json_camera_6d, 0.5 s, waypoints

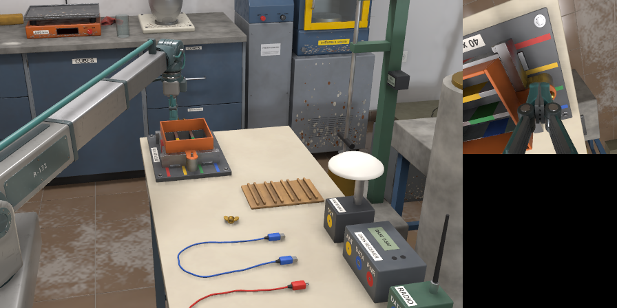R -194 -127 1940, 0 90 43, 4 -43 90, 0. Base. Camera 804, 0 -90 -43
{"arm": {"position": [-0.194, -0.127, 1.940], "rotation": [-0.999, -0.015, 0.041, 0.044, -0.427, 0.903], "gripper": 0.000}, "base": [0.000, 0.000, 0.000]}

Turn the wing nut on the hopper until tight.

{"arm": {"position": [-0.147, -0.127, 1.943], "rotation": [-0.999, -0.017, 0.039, 0.042, -0.430, 0.902], "gripper": 0.000}, "base": [0.000, 0.000, 0.000]}
